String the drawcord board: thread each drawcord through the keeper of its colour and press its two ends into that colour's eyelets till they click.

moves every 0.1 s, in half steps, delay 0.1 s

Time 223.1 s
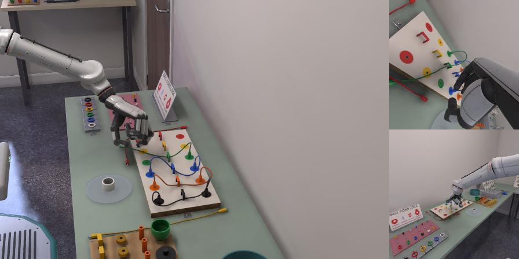C532 R453730580505587451600496503011t524543655i525590656m509562605r486557594l469555585e322637589

R461500503530524499500t501508497i502493497m500500497r500500497l501501497
R451500504539530497500t500501499i500498499m500500501r499500500l501500500
R444506504542532494500t501505498i501494498m500500498r500500498l500500498
R448516505537530495500t500498501i500500501m500500502r500500501l500500501
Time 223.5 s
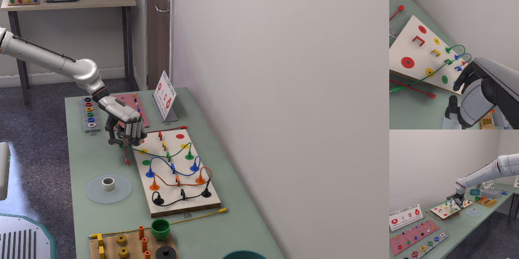C532 R444732582499597474598496482005t525548653i525586655m509561604r486557593l470556583e313635587

R459528504528524498500t500504499i500496499m500500498r500501498l500501498
R476536503518514502500t499496502i499503502m500500502r500500502l500500502
R489526501510506503500
R496508499502502501500
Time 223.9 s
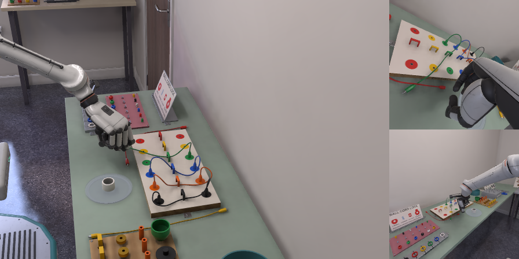C532 R437738584498600493595499467004t525548654i525586656m509561604r486557593l469556584e310635586

hold
Rl501500500
R500500500t500498500i499502500
R502504507499506496500
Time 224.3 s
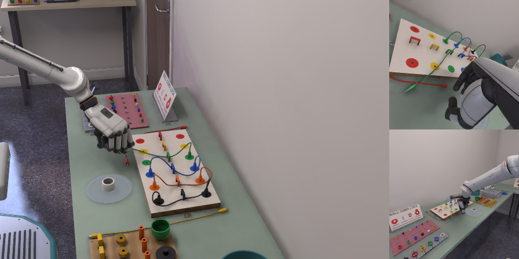C532 R437739584498600493594499467008t524545655i525587657m509561605r486557594l470556585e310635586

R506506514500512492500i500502500
R507508517499514491500
R507508517499514491500
R509510518499512491500
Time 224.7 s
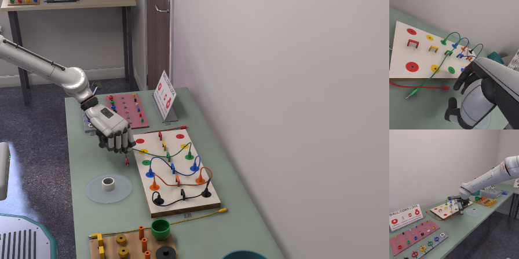C532 R438740586502600493591495460010t524544655i525589657m509561605r486557594l470556585e311635587

R509510518497514489500
R511512524496518486500
R516514530497522484500
R516518530497520484500
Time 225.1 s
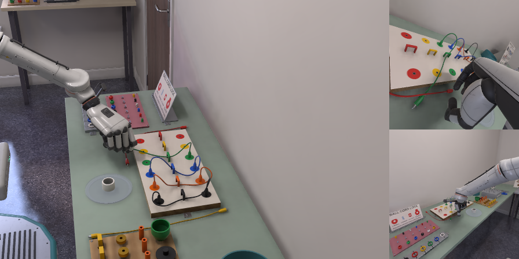C532 R441743591511599490584485448011t524544655i525590657m509561605r486557594l470556585e316636590

R514518523496516486500
R507520513496510492500
R503522505499504497500
R502518501
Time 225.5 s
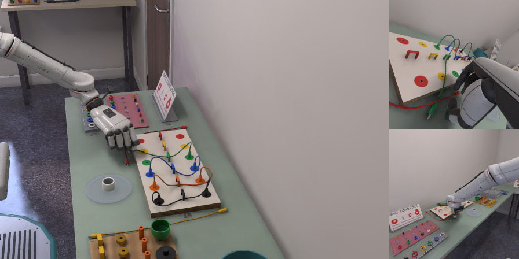C532 R444747595518597486577478440011t524544655i525590657m509561605r486557594l470556585e321637593

R500512500
R498506499
hold
hold
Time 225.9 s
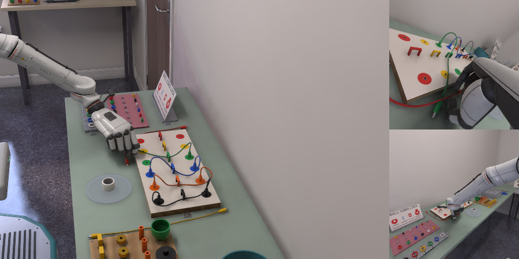C532 R445750596518597486577478440011t524544655i525590657m509561605r486557594l470556585e323637593

hold
Rt500506500i500495500
hold
Ri500495500
